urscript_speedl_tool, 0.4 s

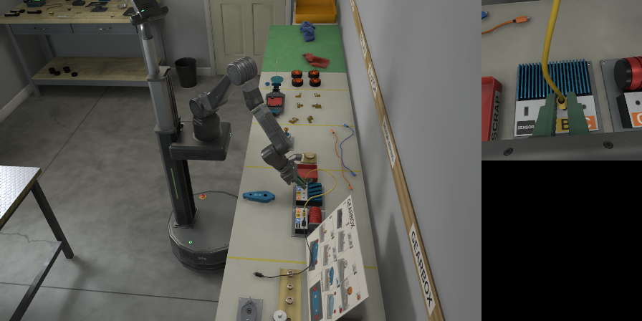R 223 1261 1356, 64 76 -9, -13 -2 -99, 12. Base. Camera 1350, -3 63 78, 100 5 0

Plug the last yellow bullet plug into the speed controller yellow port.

speedl(in_tool([-0.026, 0.004, 0.026, -0.01, 0.05, 0.00]), a=5)
rq_move(255)
set_base([0.000, 0.000, 0.000])
